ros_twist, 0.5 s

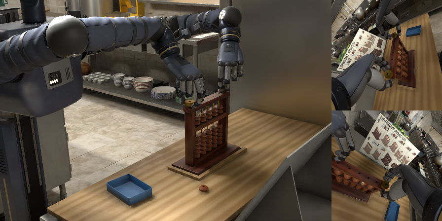R 552 44 231, 1 0 -100, 96 -30 0, 31, tips 15 23 124, 24 69 126, 6 70 126, -10 40 66, -21 39 59. L 591 217 232, 0 0 -100, -34 94 1, 32, tips 15 -23 124, 24 -70 125, 6 -70 125, -10 -41 66, -21 -39 59. Base. Camera 1025 -986 614, -44 83 -34, 89 46 -3

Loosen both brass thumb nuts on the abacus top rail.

right_twist: {linear: {x: 0.000, y: 0.001, z: -0.001}, angular: {x: 0.01, y: 0.00, z: -0.24}}
right_gripper: {position: 0.006}
right_thumb: {thumb_x: 0.003, thumb_y: 0.022, thumb_z: -0.007}
right_index: {index_x: -0.002, index_y: -0.013, index_z: -0.004}
right_middle: {middle_x: -0.001, middle_y: -0.011, middle_z: -0.005}
right_ring: {ring_x: 0.000, ring_y: 0.000, ring_z: -0.005}
right_little: {little_x: 0.001, little_y: 0.000, little_z: -0.003}
left_twist: {linear: {x: -0.001, y: 0.001, z: -0.001}, angular: {x: -0.02, y: 0.00, z: -0.23}}
left_gripper: {position: 0.007}
left_thumb: {thumb_x: 0.002, thumb_y: -0.020, thumb_z: -0.005}
left_index: {index_x: -0.003, index_y: 0.005, index_z: -0.002}
left_middle: {middle_x: 0.000, middle_y: 0.006, middle_z: -0.003}
left_ring: {ring_x: 0.000, ring_y: 0.000, ring_z: -0.005}
left_little: {little_x: 0.001, little_y: 0.001, little_z: -0.005}
cmd_vel: {linear: {x: 0.000, y: 0.000}, angular: {z: 0.000}}
